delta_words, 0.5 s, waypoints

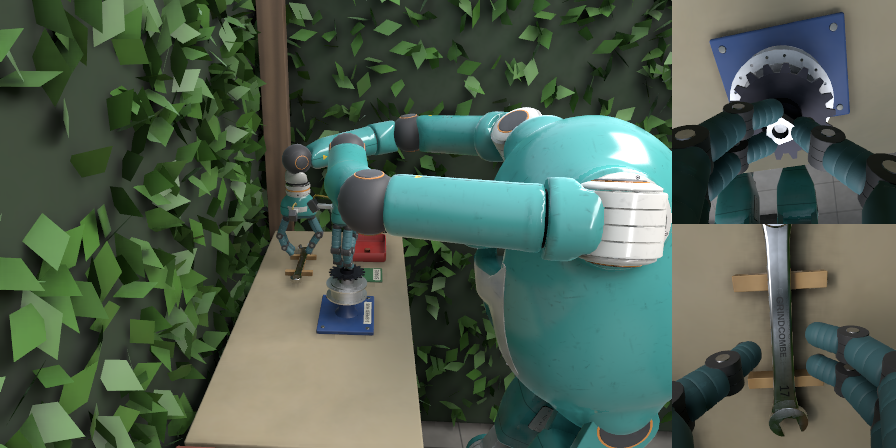R -97 596 1268, 0 100 -1, -100 0 7, 28, tips 0 -23 145, 12 22 147, -12 22 147. L 18 516 1038, -1 100 -2, 31 2 95, 6, tips 0 13 145, 12 -9 147, -12 -11 146. Base. Camera 652, 0 39 92, 100 1 0

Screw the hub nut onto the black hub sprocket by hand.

R right 0 open 1t500499500i500500500m500500500 L right 2 near 2 tipnear 1 cw 62 tipright 1 close 6t500489495i500507497m500508497 B500500500
